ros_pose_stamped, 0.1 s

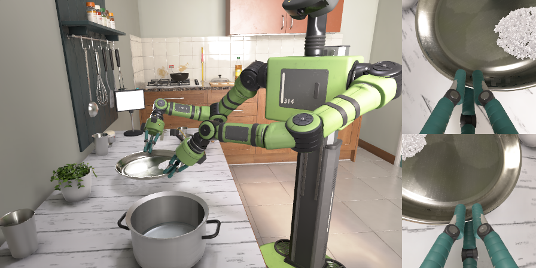R 363 -560 75, 63 31 -71, 78 -27 57, 11. L 448 -324 74, 27 -63 -72, -88 -48 8, 11. Camera 1009 345 475, -71 -64 -29, -67 74 -2
right_pose: {position: {x: 0.3627, y: -0.5602, z: 0.0751}, orientation: {x: 0.706, y: 0.599, z: 0.367, w: 0.091}}
right_gripper: {position: 0.0110}
left_pose: {position: {x: 0.4482, y: -0.3240, z: 0.0738}, orientation: {x: 0.806, y: -0.461, z: 0.298, w: 0.223}}
left_gripper: {position: 0.0115}

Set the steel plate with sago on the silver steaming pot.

right_pose: {position: {x: 0.3631, y: -0.5593, z: 0.0764}, orientation: {x: 0.703, y: 0.601, z: 0.367, w: 0.095}}
right_gripper: {position: 0.0001}
left_pose: {position: {x: 0.4477, y: -0.3249, z: 0.0761}, orientation: {x: 0.808, y: -0.458, z: 0.298, w: 0.220}}
left_gripper: {position: 0.0000}
